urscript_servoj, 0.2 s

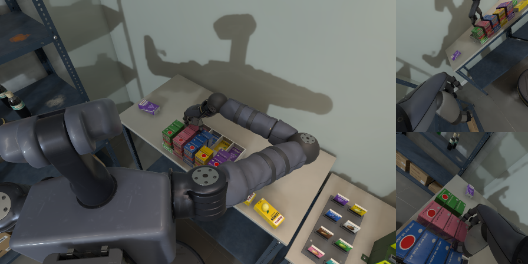R joints 71 68 -76 119 80 -54 5, 484 -218 101, 0 0 -100, 70 71 0, 32, tips 15 15 124, 15 79 125, 7 44 64, -10 41 58, -22 42 52. L joints 112 99 -102 127 106 -65 -21, 380 338 180, 0 0 -100, -67 74 0, 37, tips 15 -11 124, 15 -83 125, 6 -43 74, -10 -40 66, -22 -39 59. Torso joints 717. Camera -191 -190 877, 64 -4 -77, -8 -100 -1
servoj([1.2435, 1.1921, -1.3218, 2.0684, 1.3882, -0.9371, 0.0819]) # right
rq_move(170) # right
set_thumb([0.015, 0.015, 0.124]) # right
set_index([0.015, 0.079, 0.125]) # right
set_middle([0.007, 0.044, 0.064]) # right
set_ring([-0.010, 0.041, 0.058]) # right
set_little([-0.022, 0.042, 0.052]) # right
servoj([1.9597, 1.7223, -1.7875, 2.2110, 1.8477, -1.1296, -0.3689]) # left
rq_move(157) # left
set_thumb([0.015, -0.011, 0.124]) # left
set_index([0.015, -0.083, 0.125]) # left
set_middle([0.006, -0.043, 0.074]) # left
set_ring([-0.010, -0.040, 0.066]) # left
set_little([-0.022, -0.039, 0.059]) # left
set_torso([0.717])

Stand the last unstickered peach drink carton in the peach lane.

servoj([1.2521, 1.1946, -1.3151, 2.0733, 1.3979, -0.9480, 0.0833]) # right
rq_move(167) # right
set_thumb([0.015, 0.014, 0.124]) # right
set_index([0.015, 0.080, 0.125]) # right
set_ring([-0.010, 0.042, 0.058]) # right
set_little([-0.021, 0.041, 0.052]) # right
set_middle([0.006, -0.044, 0.073]) # left
set_ring([-0.010, -0.041, 0.065]) # left
set_little([-0.021, -0.039, 0.058]) # left
